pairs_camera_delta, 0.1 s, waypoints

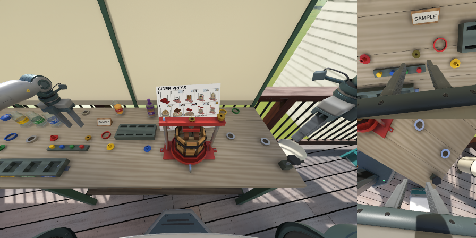R 455 58 438, 0 69 72, 92 -29 27, 49. L -593 32 684, 1 70 72, 100 -3 2, 56. Base. Head -1 46. Camera 664, 0 -69 -72

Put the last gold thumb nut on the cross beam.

R: position x=+0 y=+0 z=+0 rotation rx=+0.0 ry=+0.0 rz=+0.0 | L: position x=-1 y=+32 z=+34 rotation rx=+0.4 ry=-0.4 rz=-0.1 | base forward=+0 left=-1 turn_left=+0.0 | head pan=-0.6 tilt=-0.1
